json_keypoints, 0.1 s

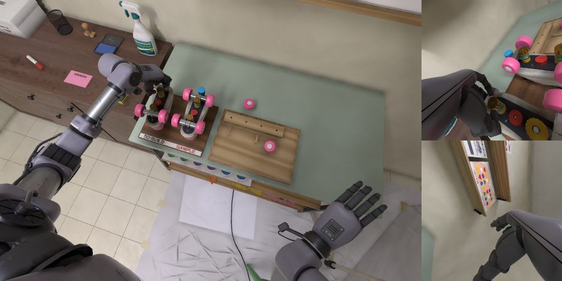R 444 -255 299, 75 -49 -44, 58 16 80, 96, tips 15 -12 123, 26 105 124, 5 106 125, -16 106 122, -40 102 103. L 510 474 159, -1 -1 -100, -97 26 0, 18, tips 15 -23 108, 23 -69 110, 5 -43 67, -12 -41 60, -27 -38 55. Base. Head 33 69. Camera 207 30 869, 30 20 -93, 54 -84 0
{"right": {"points": [353.6, -196.8, 352.0, 410.5, -264.5, 252.3, 477.3, -246.1, 345.4], "thumb": [15.0, -12.0, 123.1], "index": [25.9, 105.4, 124.4], "middle": [5.0, 106.2, 125.3], "ring": [-16.1, 106.2, 121.7], "little": [-39.7, 102.0, 103.2]}, "left": {"points": [510.8, 475.2, 279.0, 491.8, 479.3, 159.1, 528.2, 469.5, 158.9], "thumb": [15.2, -23.5, 108.3], "index": [22.9, -68.8, 109.5], "middle": [5.0, -43.4, 66.9], "ring": [-11.6, -41.3, 59.7], "little": [-27.3, -38.3, 54.5]}, "base": [0.0, 0.0, 0.000], "head": [0.575, 1.201]}

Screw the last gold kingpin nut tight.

{"right": {"points": [353.6, -196.7, 352.0, 410.4, -264.5, 252.4, 477.2, -246.1, 345.4], "thumb": [15.0, -11.9, 123.1], "ring": [-16.1, 106.2, 121.8]}, "left": {"points": [508.4, 475.1, 278.0, 490.4, 471.9, 157.9, 527.1, 477.7, 158.0], "thumb": [15.2, -24.4, 108.3], "index": [22.5, -68.6, 109.0], "middle": [5.0, -43.4, 72.6], "ring": [-11.7, -40.2, 64.0], "little": [-27.3, -37.3, 58.5]}, "head": [0.572, 1.200]}
